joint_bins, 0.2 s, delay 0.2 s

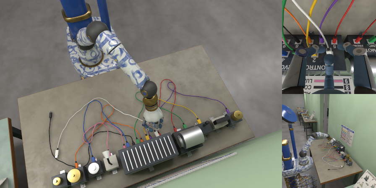R joints -17 32 9 81 -28 39 -20, 678 200 101, 54 0 -84, 42 87 27, 34, tips 0 -20 142, 30 17 147, 18 -10 96. Torso joints 402. Base. Camera 862 32 1086, -37 15 -92, 34 94 2

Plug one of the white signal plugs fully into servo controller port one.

128 128 128 129 128 127 128 60 128 128 128 128 128 128 128 128 128 128 128 128 128
